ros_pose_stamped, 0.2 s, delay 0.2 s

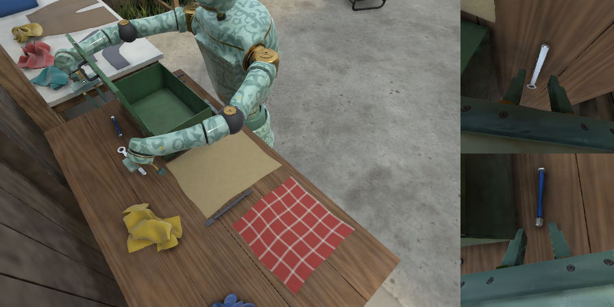R 673 -205 84, -14 59 -80, 99 10 -10, 36. L 689 191 74, 5 -52 -85, 99 11 0, 36. Base. Camera 753 833 863, -36 -47 -81, -78 63 -2
right_pose: {position: {x: 0.6735, y: -0.2054, z: 0.0837}, orientation: {x: -0.647, y: -0.692, z: -0.177, w: 0.267}}
right_gripper: {position: 0.0358}
left_pose: {position: {x: 0.6892, y: 0.1907, z: 0.0738}, orientation: {x: 0.643, y: 0.716, z: -0.182, w: 0.200}}
left_gripper: {position: 0.0363}
base: {forward: 0.0000, left: 0.0000, turn_left: 0.000}

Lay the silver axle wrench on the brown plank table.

right_pose: {position: {x: 0.6678, y: -0.1749, z: 0.0449}, orientation: {x: -0.647, y: -0.693, z: -0.178, w: 0.264}}
left_pose: {position: {x: 0.6939, y: 0.1642, z: 0.0362}, orientation: {x: 0.639, y: 0.719, z: -0.185, w: 0.202}}
base: {forward: 0.0003, left: 0.0000, turn_left: 0.000}
